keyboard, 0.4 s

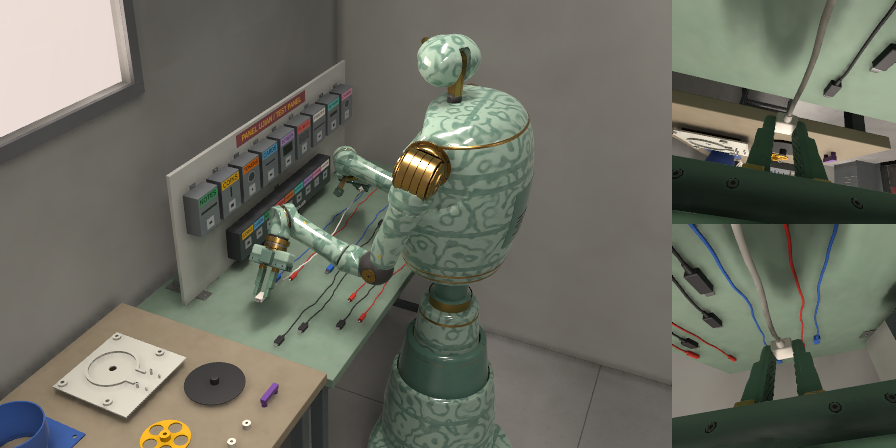R 92 1179 2223, 28 76 58, -90 0 43, 20. L -196 1178 1618, -28 77 -58, 90 0 -43, 20. Base. Camera 1290, 0 51 86, 100 0 0

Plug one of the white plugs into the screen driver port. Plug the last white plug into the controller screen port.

R> x19 L> x19
